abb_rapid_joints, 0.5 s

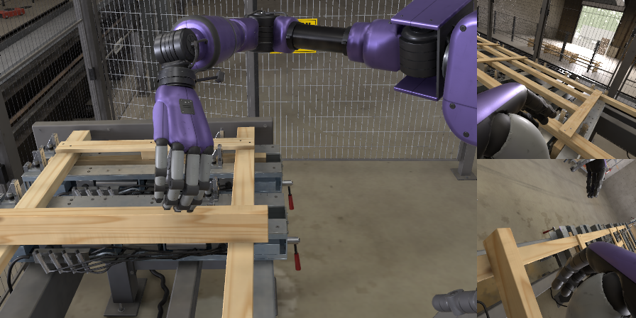R joints 80 82 -67 106 -74 66 123, 694 -602 993, 27 -17 -95, 32 94 -8, 95, tips 26 22 217, 36 142 219, 7 143 219, -22 144 213, -48 147 191. L joints 38 15 -19 123 37 -83 64, 754 51 1042, 9 -77 -64, -100 -9 -4, 168, tips 26 18 216, 37 -182 218, 7 -183 219, -22 -184 213, -49 -181 180. Torso joints 403. Camera 1273 261 1615, -59 -66 -47, -73 68 -4
T_ROB_R: MoveAbsJ [79.8,82.3,-66.5,105.7,-74.4,65.5,123.1], vmax, fine, tool0;
T_ROB_R: g_MoveTo 94.6;
T_ROB_R: Set_thumb [26.4,21.5,217.4];
T_ROB_R: Set_index [36.3,141.9,219.4];
T_ROB_R: Set_middle [6.8,142.8,219.3];
T_ROB_R: Set_ring [-21.7,143.5,212.8];
T_ROB_R: Set_little [-48.2,147.1,191.1];
T_ROB_L: MoveAbsJ [37.8,14.6,-19.2,122.7,36.9,-83.3,64.1], vmax, fine, tool0;
T_ROB_L: g_MoveTo 168.0;
T_ROB_L: Set_thumb [26.2,18.5,216.2];
T_ROB_L: Set_index [36.9,-182.3,218.3];
T_ROB_L: Set_middle [7.0,-182.9,219.3];
T_ROB_L: Set_ring [-21.9,-183.9,212.8];
T_ROB_L: Set_little [-49.1,-180.8,180.0];
Set_torso [402.7];

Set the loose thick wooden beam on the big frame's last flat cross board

T_ROB_R: MoveAbsJ [81.7,80.6,-70.8,96.8,-82.6,57.2,135.8], vmax, fine, tool0;
T_ROB_R: g_MoveTo 95.2;
T_ROB_R: Set_thumb [26.6,20.9,217.5];
T_ROB_R: Set_index [36.3,141.7,219.4];
T_ROB_R: Set_middle [6.8,143.0,219.3];
T_ROB_R: Set_ring [-21.7,143.0,212.8];
T_ROB_R: Set_little [-48.3,147.0,191.4];
T_ROB_L: MoveAbsJ [38.0,14.6,-19.2,122.7,37.0,-83.5,64.2], vmax, fine, tool0;
Set_torso [401.4];
